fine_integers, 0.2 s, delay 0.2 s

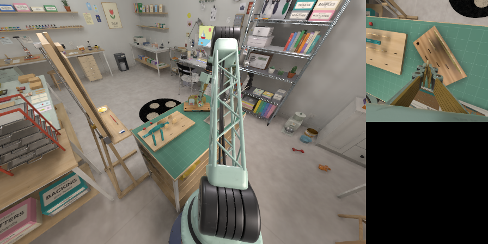R 671 -692 140, 5 29 -96, 7 -96 -28, 3. Camera 40 152 770, 53 -52 -67, -70 -72 0
67128,-69234,13985,-28511,-847,-876,268

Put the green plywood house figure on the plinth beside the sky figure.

67096,-71914,13833,-27249,-4045,-3851,15
